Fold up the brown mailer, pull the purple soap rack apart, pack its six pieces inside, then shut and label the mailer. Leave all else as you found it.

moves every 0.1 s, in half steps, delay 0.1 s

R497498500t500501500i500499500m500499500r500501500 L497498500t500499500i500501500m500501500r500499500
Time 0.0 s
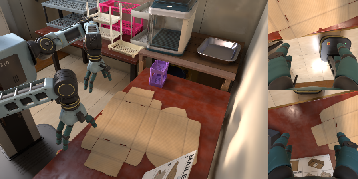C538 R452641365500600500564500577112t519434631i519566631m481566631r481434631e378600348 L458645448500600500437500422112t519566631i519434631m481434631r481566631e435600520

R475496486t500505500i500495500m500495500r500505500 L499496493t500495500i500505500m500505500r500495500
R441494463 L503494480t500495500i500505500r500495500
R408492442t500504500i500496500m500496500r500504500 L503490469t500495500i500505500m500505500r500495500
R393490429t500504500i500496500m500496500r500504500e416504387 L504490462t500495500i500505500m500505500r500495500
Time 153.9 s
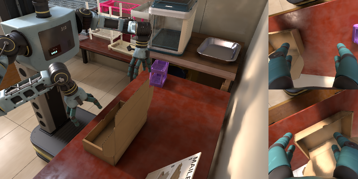C538 R453648398530595512576469557096t519443632i519555633m481556633r481445633e369615362 L512638468497598479563519575112t519566631i519434631m481434631r481566631e493608549

R514508551527538485500t500495499 L538484558506466506500
R514508551528536486500t500498500m500504499 L528494543507458507500
R513508552530536485500 L524498535507454507500
R513506552531536486500 L523500534507452507500
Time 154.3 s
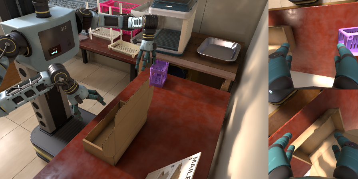C538 R456649408542589519583454530104t519440631i519560631m481560631r481440632e367619364 L520635480497598481547518586112t519566631i519434631m481434631r481566631e491605556

R514508551531536486500 L521500535507452507500
R518508550533534487500 L521500535507452507500
R524510547534534489500 L521498535508454506500
R527512547534532489500 L521498533508454506500
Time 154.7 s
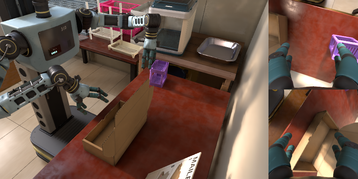C538 R459650415552582523583445507104t519440631i519560631m481560631r481440632e366622365 L524635485497599483524517596112t519566631i519434631m481434631r481566631e491605558

R527512547535532490500 L523498534508454506500
R524514550535530490500 L523500534507452504500
R521516552537530492500 L523500534507452504500e496488513
R517518557537530492500 L521500535507452504500e496488513
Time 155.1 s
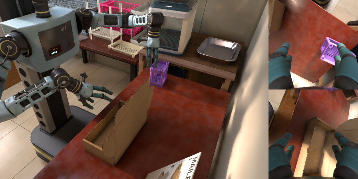C538 R464652423561574528579442480104t519440631i519560631m481560631r481440632e367629369 L528635490498599487496513599112t519566631i519434631m481434631r481566631e490604559

R511518559538530493500 L521498535506454503500e497492508
R508518562538528493500 L520498534506454503500e499498504
R505516562540526494500 L523498534506452503500e497498506
R504516561541526493500 L521498533506452503500
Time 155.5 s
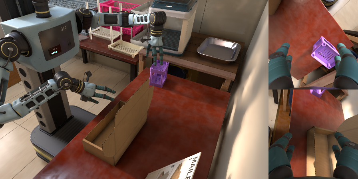C538 R467655433569564532571447454104t519440631i519560631m481560631r481440631e366638376 L532635496499600490469509595112t519566631i519434631m481434631r481566631e490602561

R504514561542526494500 L523498534506452503500
R507516561542524494500 L521500533506454503500
R511518559542522497500 L523500534507452501500
R515520558544522496500 L523498534507452501500
